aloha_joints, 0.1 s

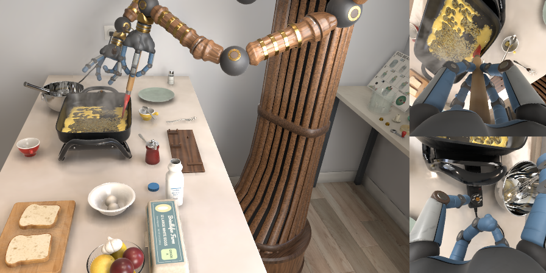R joints 87 101 -132 98 109 -20 72, 577 -683 137, 46 10 -88, 20 -98 0, 55, tips 0 -37 179, 141 0 160, 0 38 178, 26 0 113. L joints -24 62 -50 73 38 -104 125, 615 -368 284, 19 -12 -97, -63 -78 -2, 20, tips 0 20 178, 21 1 179, 0 -19 178, -19 0 178. Torso joints 545. Base. Camera 1451 920 844, -62 -61 -49, -73 68 8
[-0.419, 1.075, -0.872, 1.271, 0.662, -1.807, 2.176, 0.10, 0.000, 0.020, 0.178, 0.021, 0.001, 0.179, 0.000, -0.019, 0.178, -0.019, 0.000, 0.178, 1.516, 1.760, -2.311, 1.704, 1.902, -0.341, 1.260, 0.28, 0.000, -0.037, 0.179, 0.141, 0.000, 0.160, 0.000, 0.038, 0.178, 0.026, 0.000, 0.113, 0.545, 0.000, 0.000, 0.000]

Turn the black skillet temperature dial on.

[-0.418, 1.061, -0.881, 1.309, 0.635, -1.796, 2.197, 0.03, -0.002, 0.002, 0.167, -0.008, 0.001, 0.162, 0.000, 0.007, 0.162, 0.010, 0.000, 0.159, 1.514, 1.762, -2.313, 1.706, 1.901, -0.339, 1.263, 0.28, 0.000, -0.037, 0.179, 0.140, 0.000, 0.161, 0.000, 0.038, 0.178, 0.026, 0.000, 0.113, 0.545, 0.000, 0.000, 0.000]
